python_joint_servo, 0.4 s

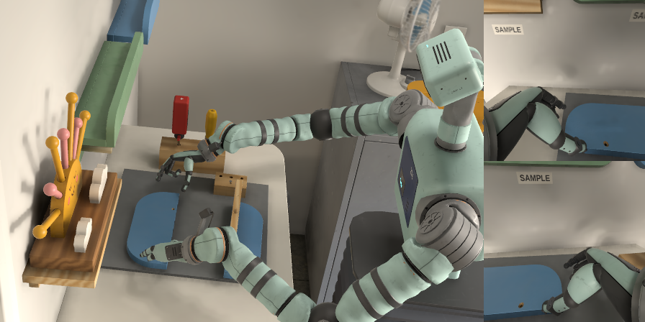R joints 44 42 -36 79 54 -44 86, 653 -194 62, 27 65 -71, 92 -39 0, 45, tips 13 0 105, 13 79 106, 5 37 63. L joints 41 18 -24 82 31 -62 97, 643 80 61, 32 -63 -71, -89 -46 0, 44, tips 12 1 104, 13 -75 107, 5 -36 62. Torso joints 283. Base. Camera 479 1256 1174, 0 -82 -57, -99 -7 11
right.servo_j([0.768, 0.738, -0.621, 1.384, 0.946, -0.766, 1.496])
right.gripper.move(0.045)
right.move_thumb(0.013, 0.000, 0.105)
right.move_index(0.013, 0.079, 0.106)
right.move_middle(0.005, 0.037, 0.063)
left.servo_j([0.716, 0.320, -0.419, 1.433, 0.544, -1.085, 1.685])
left.gripper.move(0.044)
left.move_thumb(0.012, 0.001, 0.104)
left.move_index(0.013, -0.075, 0.107)
left.move_middle(0.005, -0.036, 0.062)
torso.move(0.283)
base.move(0.000, 0.000, 0.000)

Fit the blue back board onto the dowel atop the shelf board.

right.servo_j([0.759, 0.707, -0.633, 1.328, 0.923, -0.711, 1.458])
right.move_index(0.013, 0.080, 0.105)
right.move_middle(0.005, 0.037, 0.062)
left.servo_j([0.705, 0.310, -0.432, 1.380, 0.509, -1.011, 1.663])
left.move_index(0.013, -0.079, 0.105)
left.move_middle(0.005, -0.037, 0.062)
